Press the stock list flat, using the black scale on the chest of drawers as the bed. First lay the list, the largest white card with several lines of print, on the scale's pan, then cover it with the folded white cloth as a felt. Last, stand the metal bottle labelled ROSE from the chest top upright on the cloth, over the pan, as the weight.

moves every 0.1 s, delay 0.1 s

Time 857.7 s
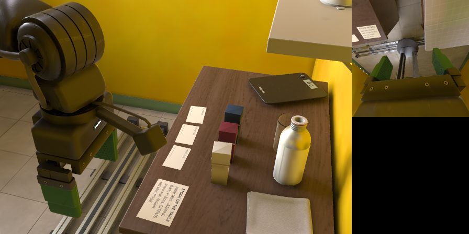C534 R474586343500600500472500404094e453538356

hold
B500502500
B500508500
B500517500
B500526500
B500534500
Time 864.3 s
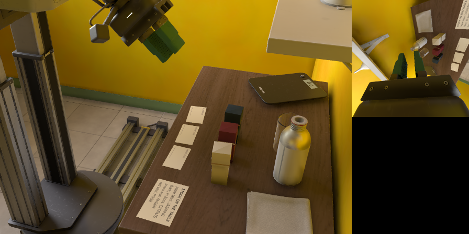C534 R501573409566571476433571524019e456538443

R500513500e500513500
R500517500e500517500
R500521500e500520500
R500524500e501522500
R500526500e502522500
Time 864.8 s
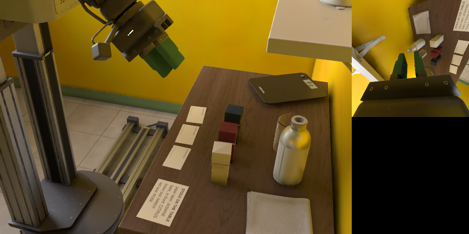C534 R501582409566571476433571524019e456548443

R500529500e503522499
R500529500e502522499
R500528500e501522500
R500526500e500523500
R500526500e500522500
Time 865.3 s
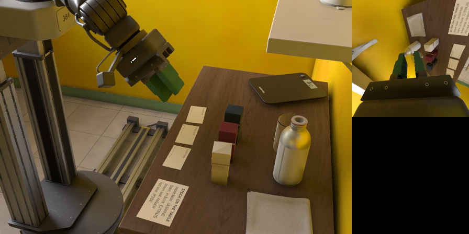C534 R501595409565572476432569525019e457560443

R500527500e501522500
R500527500e501522500
R500527500e500522500
R500527500e500522500
R500527500e500522500
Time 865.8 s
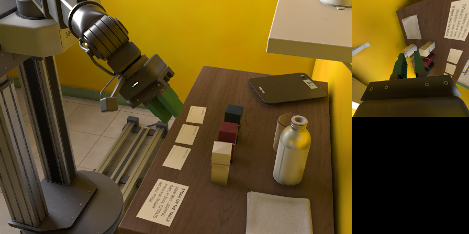C534 R501608409565572476432569525019e457573443

R500525500e500522500
R500526500e500522500
R500526500e500522500
R500527500e501522500
R500527500e500522500
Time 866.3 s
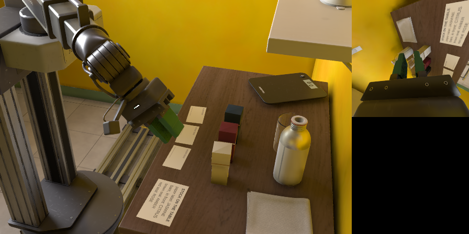C534 R501621410565572476432569525019e457585443

R500526500e500522500
R500526500e500522500
R500526500e500522500
R500527500e500522500
R500526500e500522500
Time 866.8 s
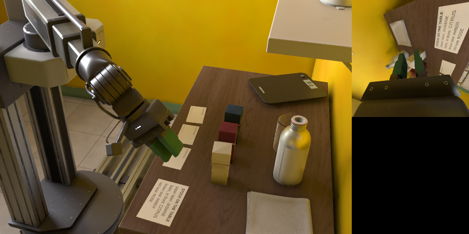C534 R501633410565572476432569525019e457598443

R500526500e500522500
R499527500e500522500
R500526500e500522500
R500526500e500522500
R500526500e500522500
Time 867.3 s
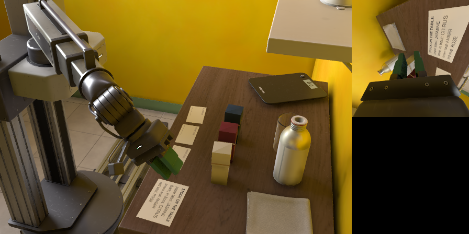C534 R501645410565572476432570524019e457610443

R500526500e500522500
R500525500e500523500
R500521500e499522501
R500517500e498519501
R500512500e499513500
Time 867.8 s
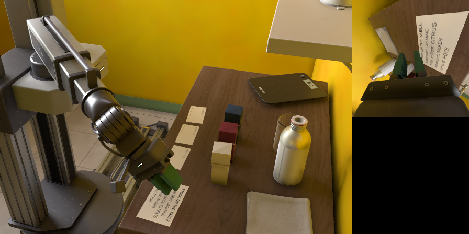C534 R501657409566571476433571524019e456622443

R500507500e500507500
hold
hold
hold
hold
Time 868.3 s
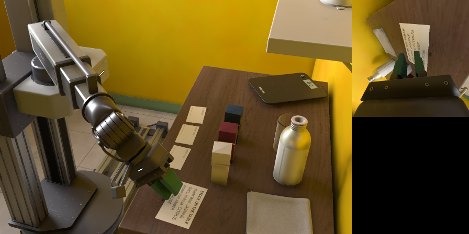C534 R501658409566571476433571524019e456624443

hold
hold
R509500498500499500500
R519500496500498500500
R529500494500497500500
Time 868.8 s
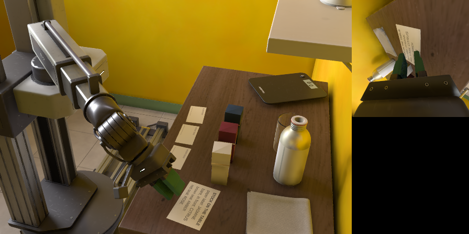C534 R505659409567571477433571523019e460624442

R533500493500496500500
R530500494500496500500
R523500495500497500500
R512499498
R504500499
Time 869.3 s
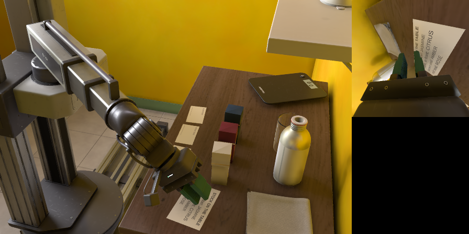C534 R519659406568571480432570519019e471624436

hold
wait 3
R499500499
hold
hold
hold
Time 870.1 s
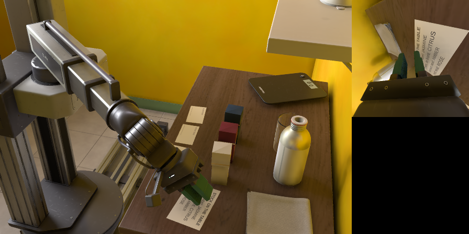C534 R518659406568571480432571519019e471624436

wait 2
R500502500
R500503500
R500503500
R500503500
R500504500
R500505500
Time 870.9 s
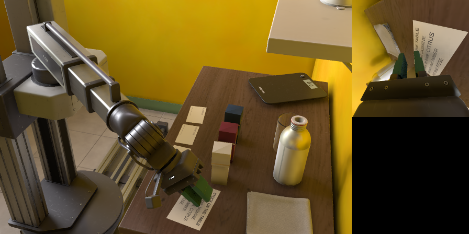C534 R518660406568571480432571519019e471626436

R500505500
R500505500
R500505500
R500504500
R500503500
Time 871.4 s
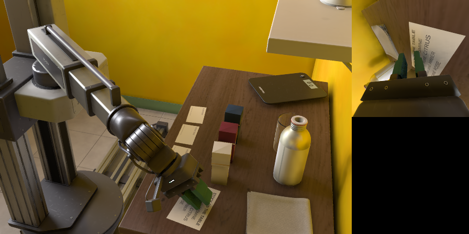C534 R518663406568571480432571519019e471628436

R500503500
hold
R500500500
hold
hold
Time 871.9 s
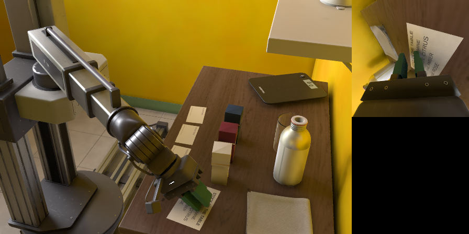C534 R518663406568571480432571519019e471629436

R500500500
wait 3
R499501500500500501500
R493501502500499501500
R485501504501498501500
R477501505500497501500
R473501506500496500500
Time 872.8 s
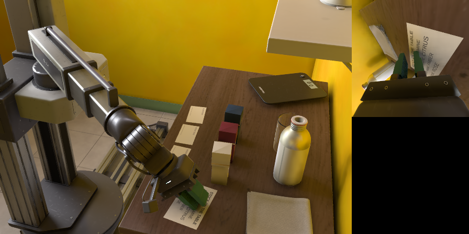C534 R514663407568571482431570518017e466629437

R470500507500495500500
R470501507500495501500
R470501508500496501500
R470501508500496501500
R470501507500496501500
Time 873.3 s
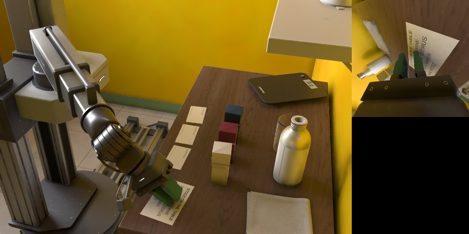C534 R498663411569571487430570513018e452629440

R472501506500496501500
R476501506501496501500
R482499504500497499500
R490493502499499494500
R494486501498500489500
